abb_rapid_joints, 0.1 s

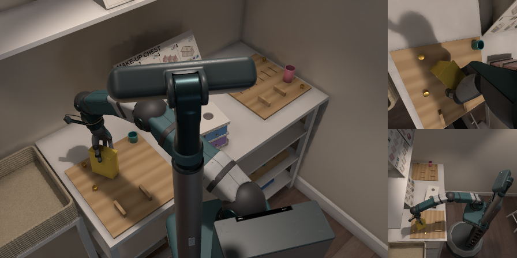R joints -37 63 57 77 70, 501 378 889, -68 20 -71, 52 -55 -65, 3, tips 17 41 121, 22 61 122, 3 57 115. Torso joints 653. Base. Camera -431 253 1980, 67 -16 -73, -23 -97 0
MoveAbsJ [-37.0,62.8,57.1,77.0,70.3], vmax, fine, tool0;
g_MoveTo 3.0;
Set_thumb [16.7,40.9,121.2];
Set_index [22.4,60.8,122.3];
Set_middle [3.4,57.1,114.7];
Set_torso [653.1];
Set_base [0.0,0.0,0.0];

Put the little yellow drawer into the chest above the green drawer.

MoveAbsJ [-36.9,62.4,57.3,77.2,70.1], vmax, fine, tool0;
g_MoveTo 0.0;
Set_thumb [19.6,69.7,106.0];
Set_index [20.8,48.9,118.4];
Set_middle [4.9,46.2,109.5];
Set_base [0.1,0.0,0.0];
